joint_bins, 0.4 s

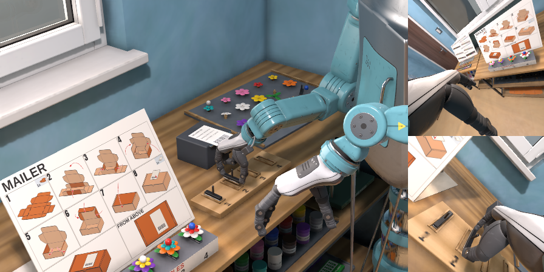R joints 14 6 -34 99 -27 -95 78, 432 -163 48, 0 0 -100, 67 -74 0, 31, tips 15 14 124, 15 77 125, 6 44 66. L joints 39 98 -42 129 68 -47 37, 408 387 294, 0 1 -100, -99 12 0, 96, tips 15 12 123, 21 -106 124, 4 -106 125. Torso joints 331. Base. Camera 654 1257 971, -9 -87 -49, -99 13 -4

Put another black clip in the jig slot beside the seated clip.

129 127 128 121 127 133 130 43 127 128 128 128 128 128 128 128 128 128 128 128 128 128 128 128 255 128 128 128 128 128 128 128 128 128 128 128 128 128
